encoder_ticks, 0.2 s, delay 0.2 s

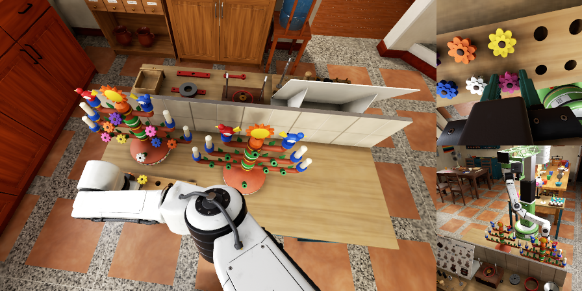R joints -42 53 -90 60 56 -72 95, 530 545 48, 0 0 -100, 20 -98 0, 34. Torso joints 598. Base. Head 20 63. Camera 501 217 719, 43 16 -89, 35 -94 0
1575,2647,1020,2726,2691,1229,3133,34,598,0,0,2048,2278,2765

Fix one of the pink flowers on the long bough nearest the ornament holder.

1691,2650,962,2895,2617,1167,3207,28,599,0,0,2048,2278,2765
